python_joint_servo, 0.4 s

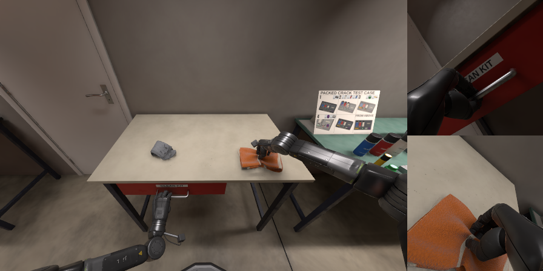R joints 72 53 -83 88 -132 52 -128, 588 -310 170, 3 0 -100, 100 -8 3, 6, tips 18 33 123, 21 56 126, 1 53 125, -13 50 123, -28 49 109. L joints 20 37 -78 89 -77 -69 124, 445 168 32, 82 0 -58, -58 1 -82, 0, tips 15 -44 123, 21 -51 126, 5 -47 122, -13 -48 122, -28 -56 110. Torso joints 304. Base. Camera 94 -1 712, 78 -1 -63, -2 -100 0
right.servo_j([1.252, 0.920, -1.453, 1.527, -2.304, 0.912, -2.229])
right.gripper.move(0.006)
right.move_thumb(0.018, 0.033, 0.123)
right.move_index(0.021, 0.056, 0.126)
right.move_middle(0.001, 0.053, 0.125)
right.move_ring(-0.013, 0.050, 0.123)
right.move_little(-0.028, 0.049, 0.109)
left.servo_j([0.342, 0.647, -1.365, 1.552, -1.346, -1.196, 2.168])
left.gripper.move(0.000)
left.move_thumb(0.015, -0.044, 0.123)
left.move_index(0.021, -0.051, 0.126)
left.move_middle(0.005, -0.047, 0.122)
left.move_ring(-0.013, -0.048, 0.122)
left.move_little(-0.028, -0.056, 0.110)
torso.move(0.304)
base.move(0.000, 0.000, 0.000)

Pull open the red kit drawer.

right.servo_j([1.246, 0.921, -1.456, 1.530, -2.307, 0.910, -2.223])
right.gripper.move(0.000)
right.move_thumb(0.021, 0.074, 0.102)
right.move_index(0.019, 0.029, 0.113)
right.move_middle(0.005, 0.037, 0.118)
right.move_ring(-0.012, 0.047, 0.122)
right.move_little(-0.027, 0.049, 0.109)
left.servo_j([0.260, 0.682, -1.379, 1.639, -1.395, -1.271, 2.144])
left.move_thumb(0.021, -0.078, 0.102)
left.move_index(0.018, -0.025, 0.112)
left.move_middle(0.005, -0.043, 0.119)
left.move_ring(-0.012, -0.042, 0.119)
left.move_little(-0.026, -0.052, 0.108)
base.move(0.000, 0.000, -0.001)
